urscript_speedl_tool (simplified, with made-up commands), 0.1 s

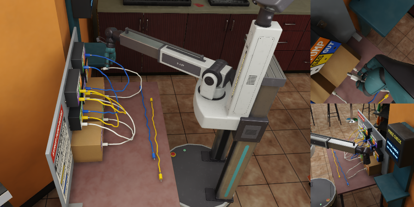R -260 1100 1583, 3 53 -85, -16 84 52, 10, tips 15 34 122, 24 60 122, 6 58 123, -8 29 64, -17 31 57. Base. Camera 2095, 4 66 75, 100 -6 0

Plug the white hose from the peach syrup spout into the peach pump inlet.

speedl(in_tool([0.103, -0.030, 0.178, 0.15, 0.45, 0.41]), a=5)
rq_move(255)
set_thumb([0.000, 0.000, 0.000])
set_index([0.000, 0.000, 0.000])
set_middle([0.000, 0.000, 0.000])
set_ring([0.000, 0.000, 0.000])
set_little([0.000, 0.000, 0.000])
set_base([0.000, 0.000, 0.00])
